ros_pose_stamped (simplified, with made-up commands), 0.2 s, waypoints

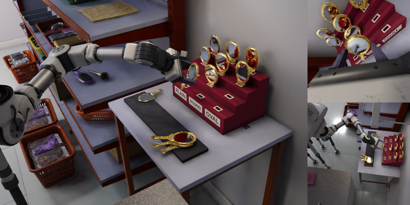R 878 146 206, 75 28 -60, -10 -85 -52, 70. Base. Camera 561 -805 738, 15 82 -55, 97 -23 -8
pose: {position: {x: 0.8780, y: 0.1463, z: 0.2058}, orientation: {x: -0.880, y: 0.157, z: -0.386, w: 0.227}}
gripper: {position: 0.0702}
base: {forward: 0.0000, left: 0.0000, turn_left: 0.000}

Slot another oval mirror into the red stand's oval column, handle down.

pose: {position: {x: 0.9051, y: 0.1166, z: 0.2229}, orientation: {x: -0.873, y: -0.001, z: -0.463, w: 0.152}}
gripper: {position: 0.0625}
base: {forward: -0.0001, left: -0.0001, turn_left: 0.000}
